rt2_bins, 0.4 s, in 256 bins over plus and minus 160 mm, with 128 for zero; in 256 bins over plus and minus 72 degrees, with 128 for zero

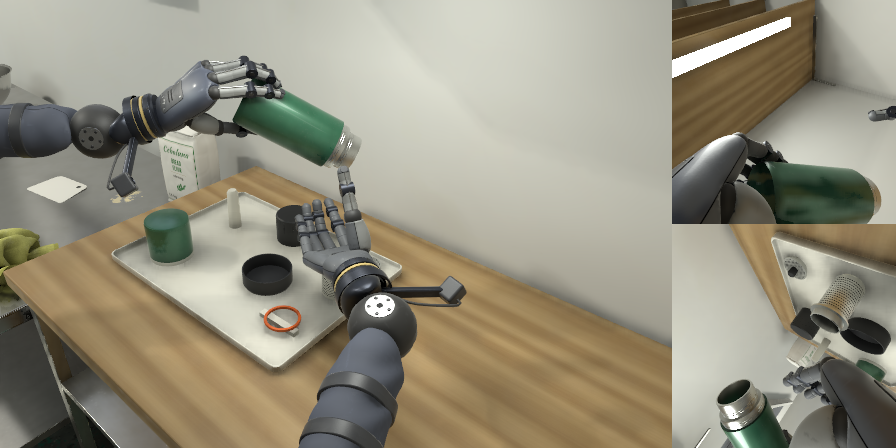R 586 150 195, 25 71 65, 19 62 -76, 96, tips 15 -8 124, 21 102 125, 4 103 125, -13 103 122, -27 98 105. L 554 279 276, 93 -19 -30, -16 53 -83, 64, tips 15 -11 125, 21 -91 127, 3 -90 125, -13 -85 122, -27 -84 110. Base. Camera 207 -353 533, 52 68 -52, 80 -60 2

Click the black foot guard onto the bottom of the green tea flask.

0 128 128 128 128 128 128 1 128 128 128 128 128 128 128 128 128 128 128 128 128 128 128 125 106 122 120 114 126 123 128 128 128 128 128 128 128 128 128 128 127 128 128 128 128 128 128 128
